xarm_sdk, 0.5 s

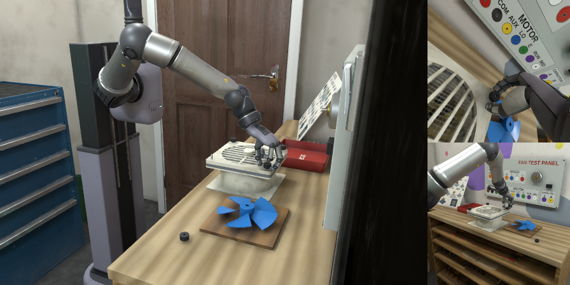R 595 -177 109, -1 0 -100, 98 -21 -1, 27, tips 13 19 105, 19 60 105, 5 59 105, -9 34 55. Base. Camera 803 -1007 463, -38 86 -33, 91 41 0
arm.set_servo_cartesian([594.6, -176.9, 108.9, -179.2, 0.1, 77.7])
arm.set_gripper_position(289)
arm.move_thumb(12.6, 19.4, 104.6)
arm.move_index(19.4, 59.6, 105.2)
arm.move_middle(5.2, 59.3, 105.3)
arm.move_ring(-8.6, 34.0, 55.2)
base.move(0.0, 0.0, 0.0)

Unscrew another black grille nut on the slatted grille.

arm.set_servo_cartesian([596.2, -177.9, 109.5, -179.8, -0.1, 8.8])
arm.set_gripper_position(291)
arm.move_thumb(13.1, 19.9, 104.6)
arm.move_index(19.3, 60.1, 105.0)
arm.move_middle(5.2, 59.4, 105.3)
arm.move_ring(-8.6, 34.1, 55.6)
